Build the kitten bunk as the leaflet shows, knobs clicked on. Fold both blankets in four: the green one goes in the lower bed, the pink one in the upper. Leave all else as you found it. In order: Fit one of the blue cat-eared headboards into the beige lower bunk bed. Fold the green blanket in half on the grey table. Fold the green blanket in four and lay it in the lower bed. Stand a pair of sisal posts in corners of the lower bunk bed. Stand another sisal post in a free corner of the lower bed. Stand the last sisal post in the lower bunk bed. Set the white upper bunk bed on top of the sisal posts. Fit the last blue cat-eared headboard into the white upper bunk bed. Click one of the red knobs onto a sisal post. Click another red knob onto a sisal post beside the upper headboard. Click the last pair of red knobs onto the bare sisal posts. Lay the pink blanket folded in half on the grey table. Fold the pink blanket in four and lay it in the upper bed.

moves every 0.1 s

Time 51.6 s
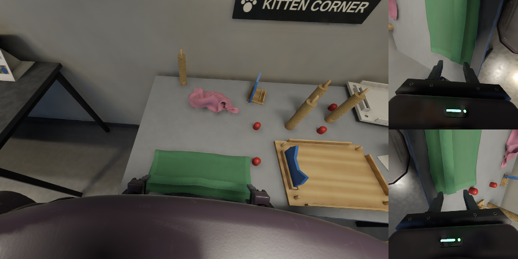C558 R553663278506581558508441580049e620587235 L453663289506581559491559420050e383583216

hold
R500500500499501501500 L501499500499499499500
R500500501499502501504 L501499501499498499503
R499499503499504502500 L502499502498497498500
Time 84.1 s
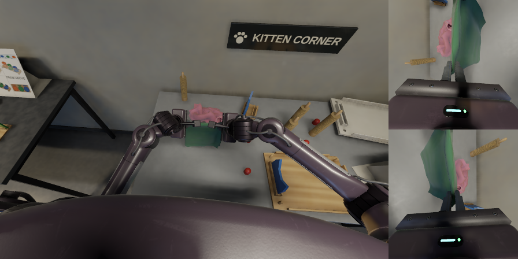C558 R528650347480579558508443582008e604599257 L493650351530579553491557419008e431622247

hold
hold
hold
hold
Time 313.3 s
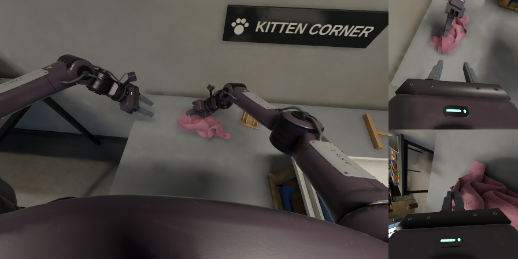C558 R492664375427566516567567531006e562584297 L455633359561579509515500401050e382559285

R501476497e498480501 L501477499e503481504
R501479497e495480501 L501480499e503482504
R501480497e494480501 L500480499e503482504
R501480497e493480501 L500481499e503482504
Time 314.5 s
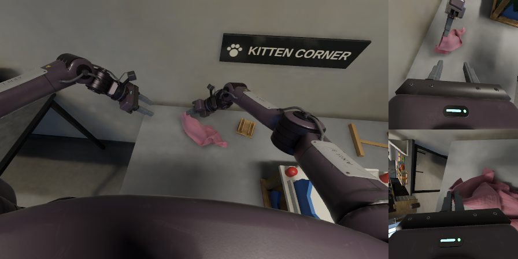C558 R493664375427566516568567530006e562584297 L455633358561579509515500401050e382559285

R501481497e492480501 L501482498e503483504
R501486497e487481501 L501487499e504484505
R501493497e487488501 L501494498
Re492496501
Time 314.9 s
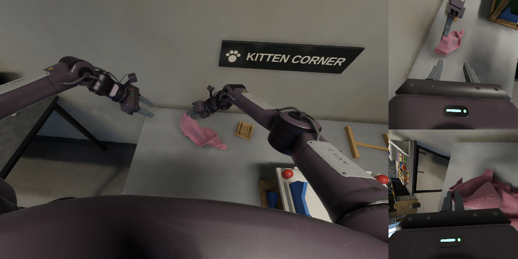C558 R493666375427566516567567531006e560583297 L455635358561579509515500401050e383558285

L501499499
hold
hold
R501497496
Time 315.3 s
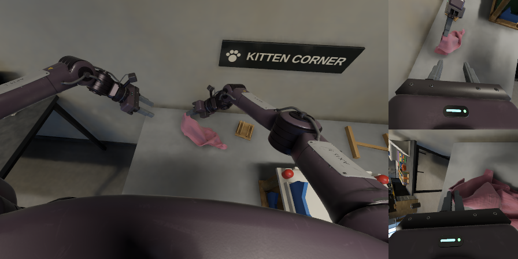C558 R493665375427566516568567530006e561583297 L455635358561579509515500401050e382558285

hold
hold
hold
hold
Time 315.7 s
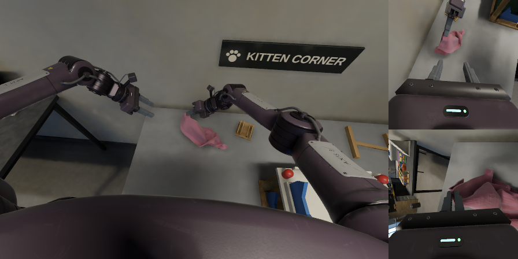C558 R493665375427566516568567530006e561583297 L455635359561579509515500401050e382558285

hold
hold
hold
hold
hold
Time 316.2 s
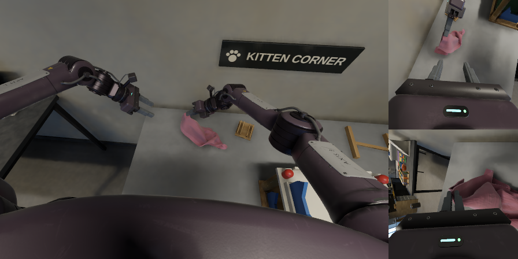C558 R492665375427566516567567531006e561583297 L455635359561579509515500401050e382558285

hold
hold
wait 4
R501496496 L500500498
R502493495501500500500 L499501498500501500500
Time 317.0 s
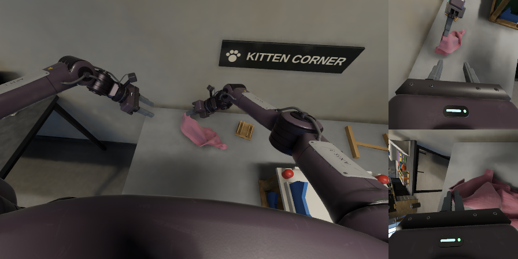C558 R492665375427566516567567531006e562583297 L455635358561579509515500401050e382558285

R503489493501501500500 L498502497500501499500
R503485492501502501500 L498502496500501499500
R504480491502502501500 L496504495500502499500
R504477491502502501500 L495506495500502498500
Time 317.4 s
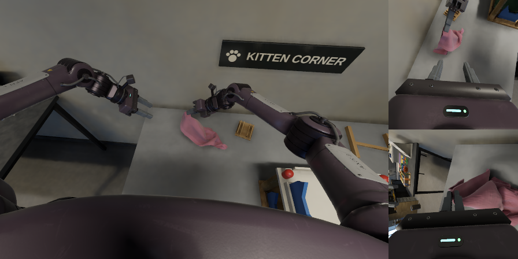C558 R493659373427566519568567530006e573584294 L454636357562578508513500401050e382559284

R504474491502502502500 L494507495500502498500
R504473490502502502500 L493507495501502498500
R505472490502503501500 L494507495501502498500
R505471489502503501500 L494507494500502498500
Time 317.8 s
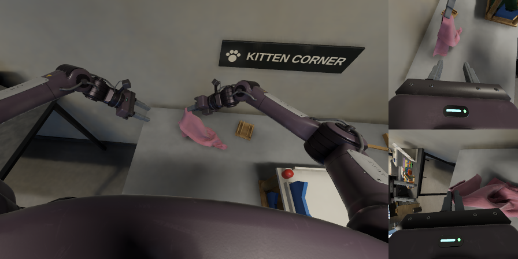C558 R495647369427564524568567530006e585585289 L450640356565576506510500400050e381560283

R505471489502502502500 L494507494500502498500
R505472490502502502500 L493507495500502498500
R505472490502503501500 L493507495500502498500
R505472489502503501500 L494508494500502498500
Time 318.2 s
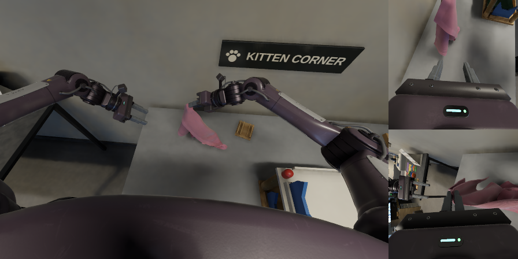C558 R497635365427562529568567529006e593584285 L447644354568573504506499400050e381561283

R506473489502502502500 L493508494500502499500
R507473489502502502500 L493507494501503499500
R508473489501502502500e513492494 L494507495501503498500
R508473489501502502500 L494507495500502498500
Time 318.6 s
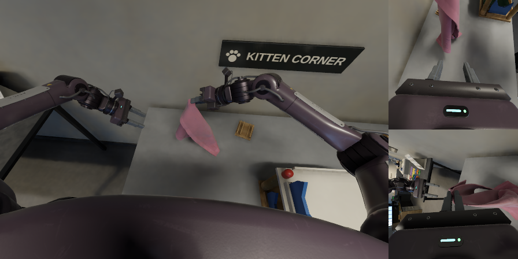C558 R499623361427559533568568528006e600582281 L444648353570571501502500400050e382562283

R508473488502502501500 L494507495500502498500
R508474488502502501500 L494507494500502498500
R508473488502502502500 L494507494500502498500
R508473488502502502500 L493507495500502498500
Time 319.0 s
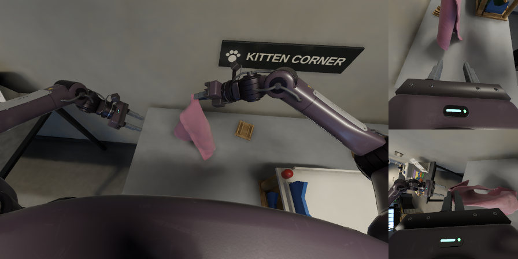C558 R502612356427557538567569528006e606580277 L440651351572569499499499400050e382563283

R509473488 L494507495501502498500
R509473489502501502500 L494507495501502498500
R508475489502502502500 L493507495500502498500
R508476489501502501500e509490495 L494507494500503498500
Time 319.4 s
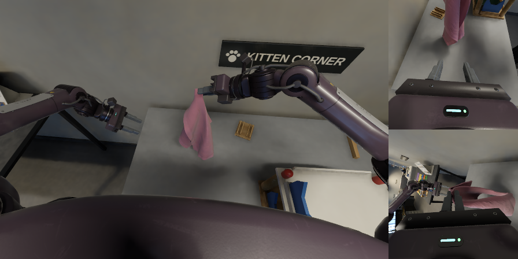C558 R506600351427554541567569527006e611577273 L437655349575567497496500400050e383565285

R507477490502502501500 L495506495
R506480491 L495505496500501499500
R505483492501501501500 L496504496500501499500
R505486494501501502500 L497503496500501499500
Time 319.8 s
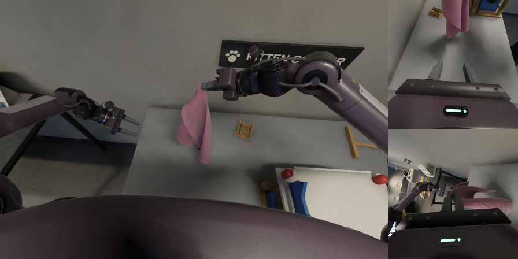C558 R508591348427553544567569527006e614573271 L434658348576565495493500400050e384566286

R504491495 L499502497
R503494496 L500501498500501500500
hold
hold
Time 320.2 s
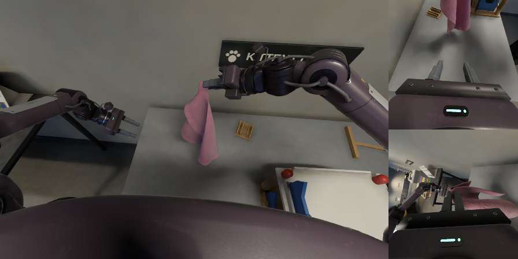C558 R509589347427552544566570527006e615573270 L434659348576564494492500400050e385566287

hold
hold
hold
hold
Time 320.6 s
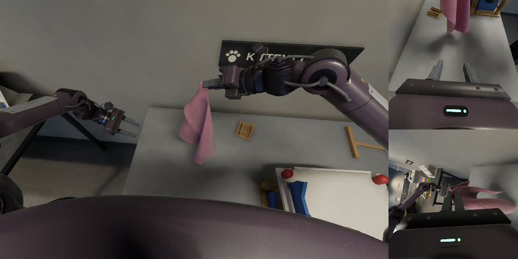C558 R509589347427552544566570527006e615573270 L434659348576564494492500400050e385566287

R501499499
R501500500
hold
hold
